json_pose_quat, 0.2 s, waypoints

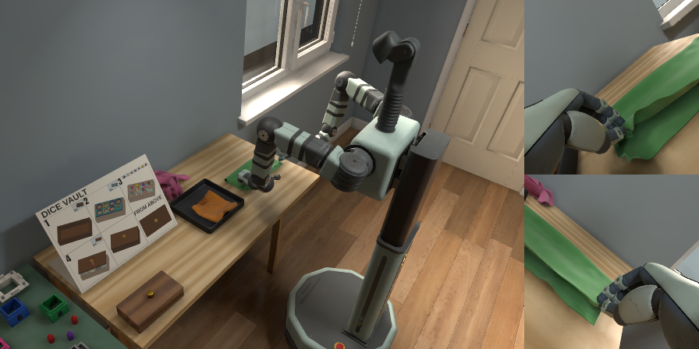R 512 -141 32, 31 31 -90, 94 6 34, 0, tips 13 38 103, 20 43 105, 4 41 103, -8 36 47. L 538 106 30, 33 -29 -90, -92 10 -38, 0, tips 13 -36 103, 20 -46 104, 6 -45 104, -8 -36 47. Base. Camera -263 1276 1194, 41 -67 -62, -82 -57 8
{"right": {"position": [0.512, -0.141, 0.032], "rotation": [0.015, 0.650, 0.726, 0.224], "gripper": 0.000, "thumb": [0.013, 0.038, 0.103], "index": [0.020, 0.043, 0.105], "middle": [0.004, 0.041, 0.103], "ring": [-0.008, 0.036, 0.047]}, "left": {"position": [0.538, 0.106, 0.030], "rotation": [0.032, -0.630, 0.742, -0.226], "gripper": 0.000, "thumb": [0.013, -0.036, 0.103], "index": [0.020, -0.046, 0.104], "middle": [0.006, -0.045, 0.104], "ring": [-0.008, -0.036, 0.047]}, "base": [0.000, 0.000, 0.000]}

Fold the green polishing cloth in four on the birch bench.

{"right": {"position": [0.507, -0.142, 0.028], "rotation": [0.022, 0.648, 0.727, 0.225], "thumb": [0.014, 0.047, 0.099], "index": [0.018, 0.039, 0.103], "middle": [0.004, 0.038, 0.102], "ring": [-0.008, 0.035, 0.047]}, "left": {"position": [0.532, 0.107, 0.026], "rotation": [0.038, -0.624, 0.746, -0.229], "thumb": [0.014, -0.043, 0.099], "index": [0.019, -0.041, 0.102], "middle": [0.005, -0.040, 0.102], "ring": [-0.008, -0.035, 0.048]}}
